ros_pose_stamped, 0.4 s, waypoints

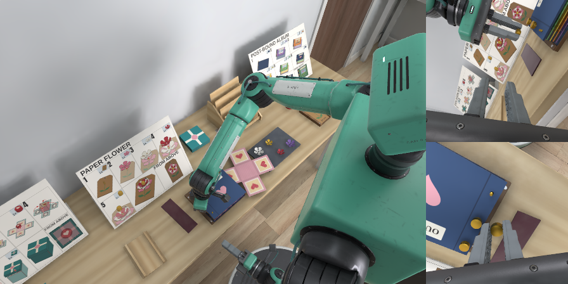R 471 -14 893, 1 0 -100, -33 94 -1, 17. L 317 86 919, 99 -16 -3, -5 -15 -99, 23. Base. Camera 192 444 2068, 27 -52 -81, -88 -48 1
right_pose: {position: {x: 0.4712, y: -0.0135, z: 0.8933}, orientation: {x: -0.167, y: 0.986, z: -0.003, w: 0.005}}
right_gripper: {position: 0.0167}
left_pose: {position: {x: 0.3169, y: 0.0856, z: 0.9193}, orientation: {x: -0.505, y: 0.509, z: -0.563, w: 0.410}}
left_gripper: {position: 0.0235}
base: {forward: 0.0000, left: 0.0000, turn_left: 0.000}

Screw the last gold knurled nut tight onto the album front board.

right_pose: {position: {x: 0.4433, y: -0.0264, z: 0.8999}, orientation: {x: -0.466, y: 0.885, z: -0.006, w: -0.001}}
right_gripper: {position: 0.0000}
base: {forward: 0.0000, left: 0.0001, turn_left: 0.000}
